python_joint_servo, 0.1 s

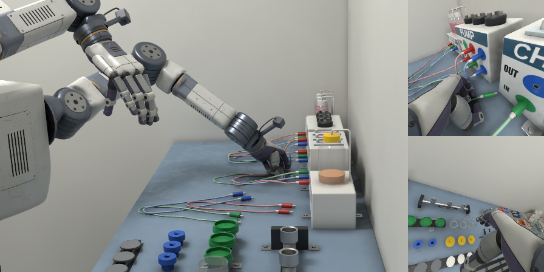R joints 124 8 -79 95 -92 101 -93, 445 76 345, 0 0 -100, 100 0 0, 96, tips 15 -12 123, 21 106 124, 4 106 125, -13 107 122, -28 104 102. L joints 37 107 -74 92 49 -46 135, 338 779 -4, 41 12 -90, 28 -96 0, 7, tips 18 -32 106, 18 -64 108, 6 -44 76, -10 -40 67, -22 -40 59. Torso joints 625. Base. Camera 1346 -791 614, -62 74 -25, 77 63 -5
right.servo_j([2.172, 0.135, -1.377, 1.663, -1.598, 1.761, -1.621])
right.gripper.move(0.096)
right.move_thumb(0.015, -0.012, 0.123)
right.move_index(0.021, 0.106, 0.124)
right.move_middle(0.004, 0.106, 0.125)
right.move_ring(-0.013, 0.107, 0.122)
right.move_little(-0.028, 0.104, 0.102)
left.servo_j([0.651, 1.868, -1.284, 1.613, 0.848, -0.799, 2.363])
left.gripper.move(0.007)
left.move_thumb(0.018, -0.032, 0.106)
left.move_index(0.018, -0.064, 0.108)
left.move_middle(0.006, -0.044, 0.076)
left.move_ring(-0.010, -0.040, 0.067)
left.move_little(-0.022, -0.040, 0.059)
torso.move(0.625)
base.move(0.000, 0.000, 0.000)

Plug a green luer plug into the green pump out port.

left.servo_j([0.653, 1.875, -1.279, 1.618, 0.855, -0.803, 2.357])
left.gripper.move(0.003)
left.move_thumb(0.018, -0.037, 0.104)
left.move_index(0.019, -0.059, 0.106)
left.move_middle(0.006, -0.044, 0.073)
left.move_ring(-0.010, -0.040, 0.065)
left.move_little(-0.022, -0.040, 0.058)
